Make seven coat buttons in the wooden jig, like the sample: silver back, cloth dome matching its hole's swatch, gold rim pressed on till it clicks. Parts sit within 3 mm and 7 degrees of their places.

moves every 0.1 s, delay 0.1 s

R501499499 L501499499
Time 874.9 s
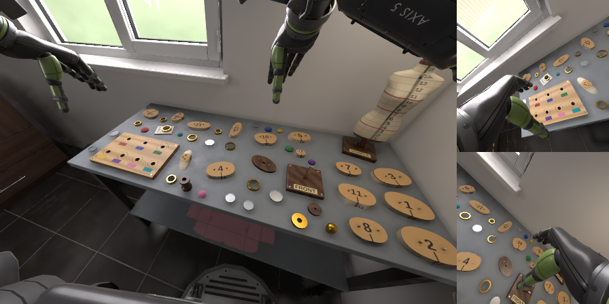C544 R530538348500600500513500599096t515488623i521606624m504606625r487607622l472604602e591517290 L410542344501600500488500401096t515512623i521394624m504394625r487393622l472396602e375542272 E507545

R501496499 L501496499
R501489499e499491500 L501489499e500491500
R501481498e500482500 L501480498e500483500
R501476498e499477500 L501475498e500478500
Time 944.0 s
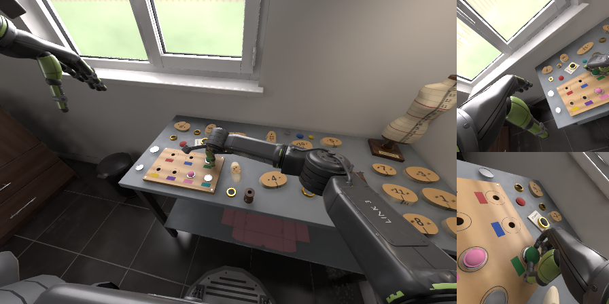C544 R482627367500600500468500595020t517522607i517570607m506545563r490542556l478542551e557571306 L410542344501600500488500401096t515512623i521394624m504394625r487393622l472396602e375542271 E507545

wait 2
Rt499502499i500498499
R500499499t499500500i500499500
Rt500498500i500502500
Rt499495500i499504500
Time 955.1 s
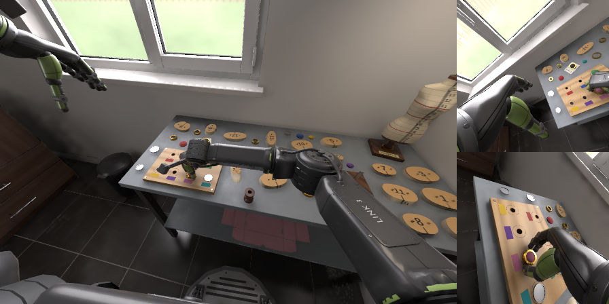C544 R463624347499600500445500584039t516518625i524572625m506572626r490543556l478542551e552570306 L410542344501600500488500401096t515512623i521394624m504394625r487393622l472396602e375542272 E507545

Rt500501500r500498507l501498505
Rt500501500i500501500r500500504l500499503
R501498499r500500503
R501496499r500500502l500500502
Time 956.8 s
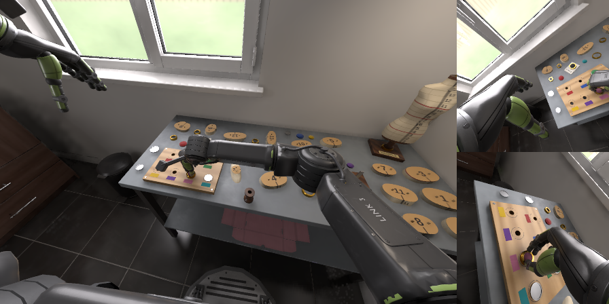C544 R463620346499600500445500584015t515532624i523562626m506562625r490540566l479539559e552568306 L410542344501600500488500401096t515512623i521394624m504394625r487393622l472396602e375542272 E507545

Rt500499500i500499500m500499500
Rt500499500
R501501499t500499500r501500500
R501503499
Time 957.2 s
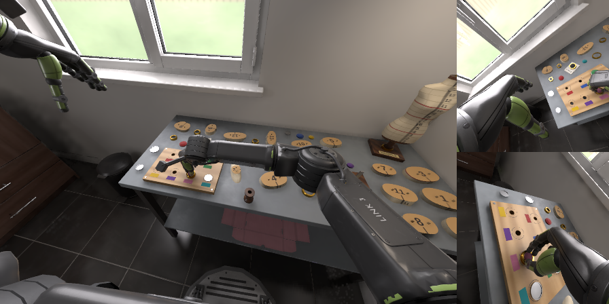C544 R463621346499600500445500584013t515532624i523560626m506560625r489540566l479539559e552568306 L410542344501600500488500401096t515512623i521394624m504394625r487393622l472396602e375542272 E507545

R501503499
R501504499l500500501
R501505498
R501506498
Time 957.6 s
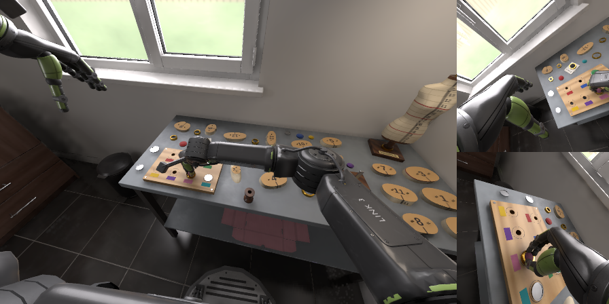C544 R463622346499600501445499584013t515532624i523560625m506560625r490540566l479539560e552569306 L410542344501600500488500401096t515512623i521394624m504394625r487393622l472396602e375542272 E507545

hold
R502506498499500499500i501501500m500502500
Rm500502501
Ri501502500
R501506498
R501503498t500499500i500504501m500504501
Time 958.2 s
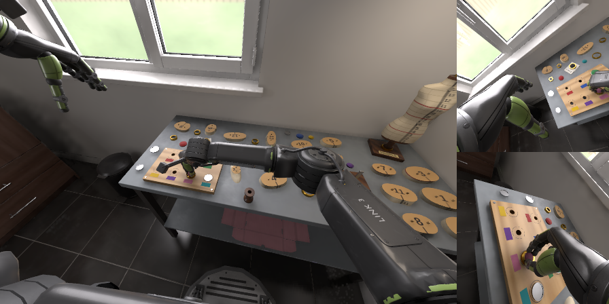C544 R463622347499600501445499584013t515532624i524560625m506560625r490540566l479539560e552569306 L410542344501600500488500401096t515512623i521394624m504394625r487393622l472396602e375542272 E507545

R501499498t500492501i501511502m500511502
R501493498t500484501i501518501m500518501
R501487499t500483500i501518500m500518500
R510484500i499511499m500511499
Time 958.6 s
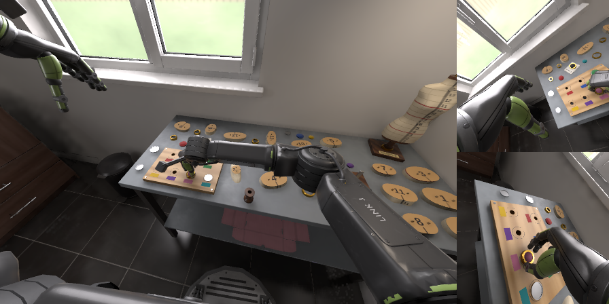C544 R463620346500600500445500584037t515521625i525574626m506574626r490540566l479539560e552568306 L410542344501600500488500401096t515512623i521394624m504394625r487393622l472396602e376542272 E507545

R524484500500502500500
R539488500500504500500
R550494500500505500500t500499500e542501497
R555498500500506500500
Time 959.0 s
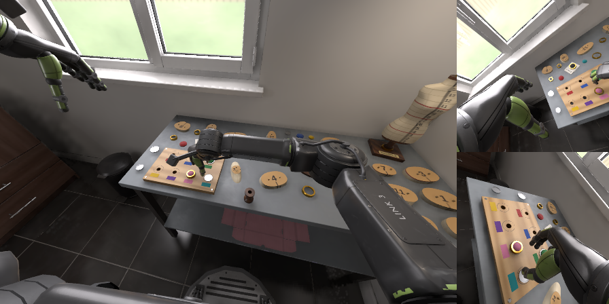C544 R476615346500600500449500586052t515513624i523581625m506581625r490540566l479539560e561565307 L410542344501600500488500401096t515512623i521394624m504394625r487393622l472396602e376542272 E507545

R557499499500506500500
R556499497500505500500
R555499496499505500500
R556499495499506499500
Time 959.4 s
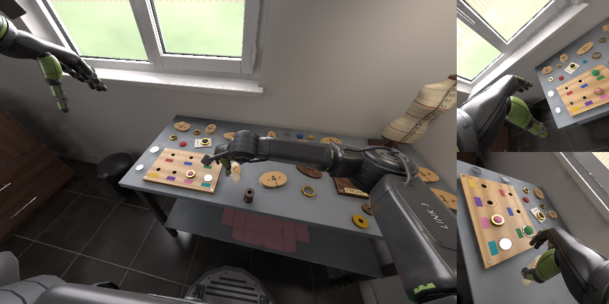C544 R500615346499600501456499590053t515513624i523581625m506581625r490540566l479539560e583565302 L410542344501600500488500401096t515512623i521394624m504394625r487393622l472396602e375542271 E507545

R555499494500506499500
R555499493500506500500
R555500491499505500500
R556499490499505500500
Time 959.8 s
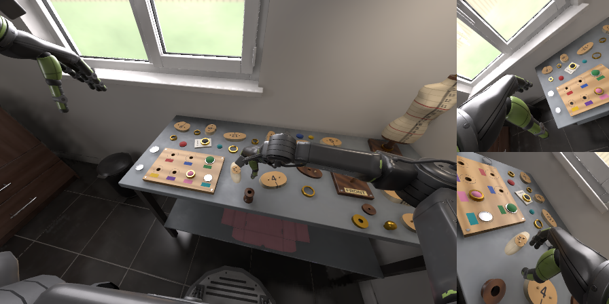C544 R524615344499600501465499594053t515513624i523581625m506581625r490540566l479539560e602564292 L410542344501600500488500401096t515512623i521394624m504394625r487393622l472396602e375543271 E507545

R555499489500506500500
R554499487500506500500
R554500486500506499500
R554500486499505499500
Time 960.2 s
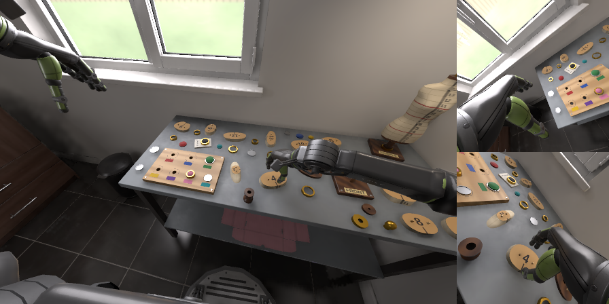C544 R548615339499600501473499596053t515513624i523581625m506581625r490540566l479539560e619563276 L410542344501600500488500401096t515512623i521394624m504394625r487393622l472396602e375543271 E507545

R554500485499505500500
R549502484500506500500
R543505485500506500500
R533507488500505500500
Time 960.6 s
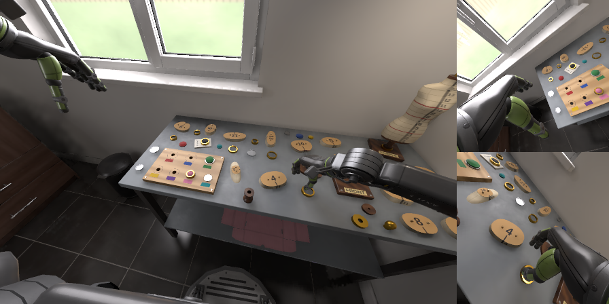C544 R571616332500600500482500598053t515513624i523581625m506581625r490540566l479539560e630561258 L410542344501600500488500401096t515512623i521394624m504394625r487393622l472396602e375543272 E507545

R521508492500503500500
R511506496
R505502499
hold
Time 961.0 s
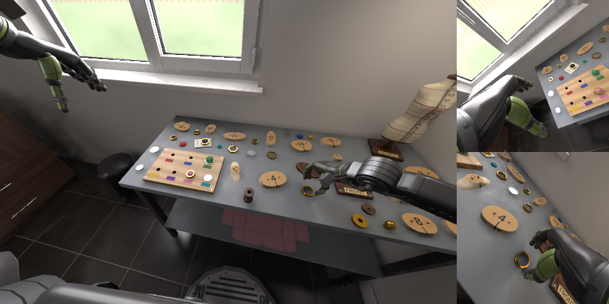C544 R579619330500600500485500599053t515513624i523581625m506581625r490540566l479539560e633560248 L410542344501600500488500401096t515512623i521394624m504394625r487393622l472396602e375543272 E507545

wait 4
R499500500
hold
hold
hold
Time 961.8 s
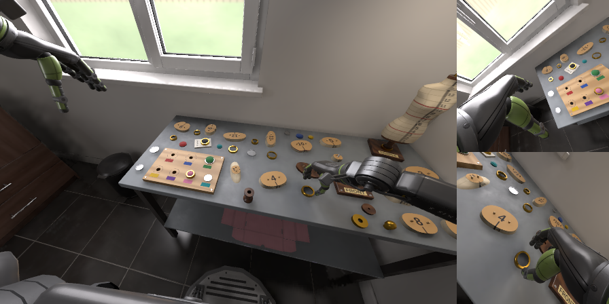C544 R579619330500600500485500599053t515513624i523581625m506581625r490540566l479539560e633560249 L410542344501600500488500401096t515512623i521394624m504394625r487393622l472396602e375543272 E507545

R501507499
R500515499
R500520499
R500521499
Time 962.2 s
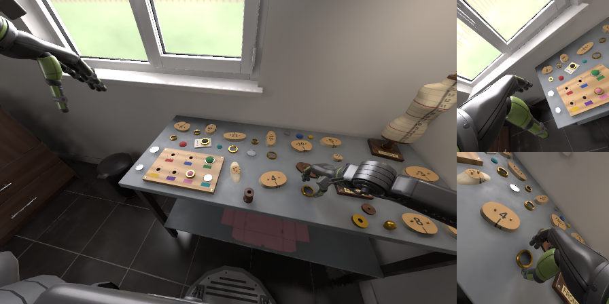C544 R579624330500600500485500599053t515513624i523581625m506581625r490540566l479539560e633561249 L410542344501600500488500401096t515512623i521394624m504394625r487393622l472396602e375543272 E507545

R500515499
R500507500
R500503500
R500501499
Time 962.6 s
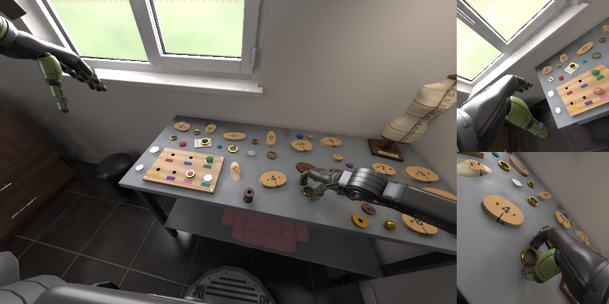C544 R579629330500600500485500599053t515512624i523581625m506581625r490540566l479539560e632564250 L410542344501600500488500401096t515512623i521394624m504394625r487393622l472396602e375543272 E507545

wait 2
Rt500505500i500495500m500496500
hold
Ri500495500m500496500
Rt500505500i500496500m500496500
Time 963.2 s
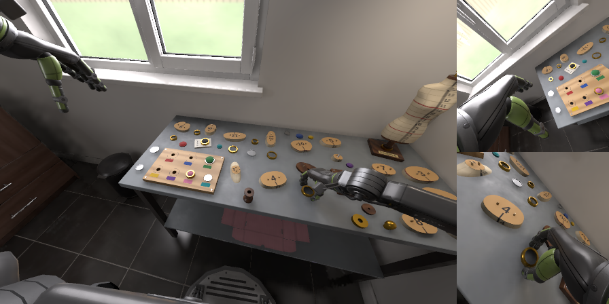C544 R579629330500600500485500599050t515513624i523577625m506578625r490540566l479539560e632564250 L410542344501600500488500401096t515512623i521394624m504394625r487393622l472396602e375543272 E507545

Ri500496500m500496500
Rt501500500i500496500m500496500
Ri500496500m500496500
Ri500496500m500496500
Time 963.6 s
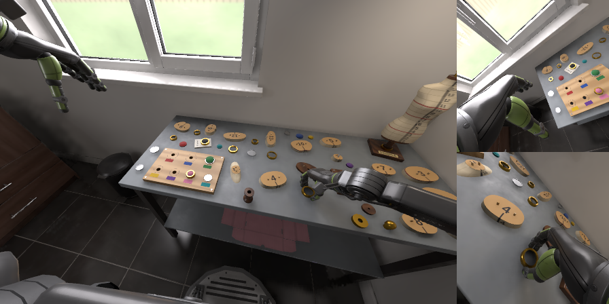C544 R579629330500600500485500599044t515514624i523573625m506573625r490540566l479539560e632564250 L410542344501600500488500401096t515512623i521394624m504394625r487393622l472396602e375543272 E507545

Ri500496500m500496500
Ri500496500m500501500
Ri500495500
Rt500506500i500498500m500498500l500500499
Rt501513499i499496499m500494499r500501498l501501498
Rt501520497i499492498m500491498r500500497l501500497
Rl501501497
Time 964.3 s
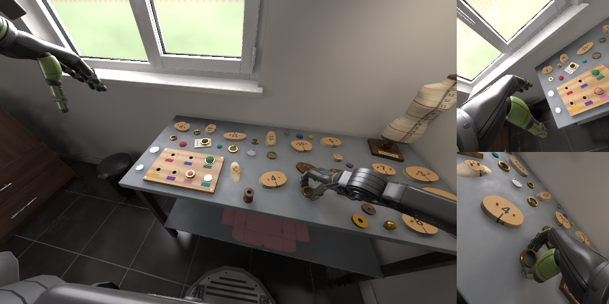C544 R579629330500600501485499599041t515514625i524570626m506571625r490540565l479539559e632564250 L410542344501600500488500401096t515512623i521394624m504394625r487393622l472396602e375543272 E507545

Rt502520497i499490498m500491498r500500497
Rm500491497r499500497l500500498
Rl500500498
Rr500500497l500500498
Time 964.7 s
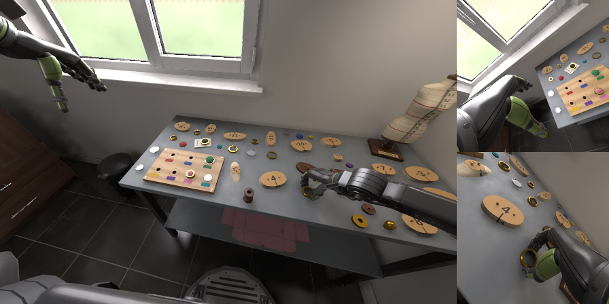C544 R579629330500600500485500599040t515515624i524569626m506570625r490540562l479540556e632564250 L410542344501600500488500401096t515512623i521394624m504394625r487393622l472396602e375543272 E507545

R501498499
R500492499r500501497l500501498
R497482500
R492472502500499500500
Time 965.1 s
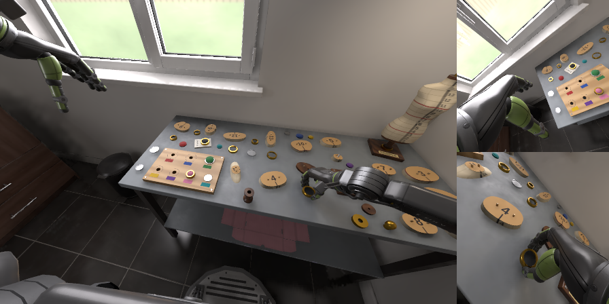C544 R578627330500600500485500599039t515515624i524569626m506570625r490541558l478540553e632563249 L410542344501600500488500401096t515512623i521394624m504394625r487393622l472396602e375543272 E507545

R481471506500497500500r500501499l500501498
R467476512500497500500e490494531
R457484516500497500500
R453492518500497500500r499501499
